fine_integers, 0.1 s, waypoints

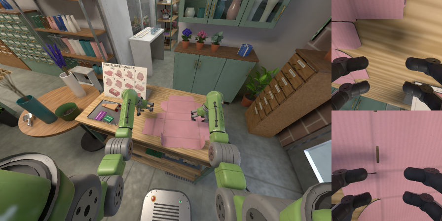R 623 -189 54, 13 15 -98, -3 99 14, 44, tips 18 -31 131, 18 29 130, -18 29 130, -18 -29 130. L 679 204 67, 40 -24 -89, 10 97 -22, 45, tips 19 30 131, 18 -30 131, -18 -30 131, -18 30 131. Base. Camera 112 7 730, 65 6 -76, 9 -100 0
62254,-18921,5413,-289,30020,2199,4414,1824,-3114,13147,1842,2900,13039,-1842,2911,13036,-1842,-2895,13032,67874,20409,6738,715,27038,-3337,4484,1878,3034,13106,1842,-3049,13077,-1842,-3049,13077,-1842,3004,13080,0,0,0

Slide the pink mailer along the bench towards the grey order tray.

61309,-21844,5738,-280,29837,2499,4511,1822,-3089,13111,1842,3027,13078,-1842,3039,13072,-1842,-3019,13068,67914,20442,6749,710,27039,-3324,4481,1876,3016,13098,1842,-3024,13047,-1842,-3024,13047,-1842,3025,13046,-28,-7,1
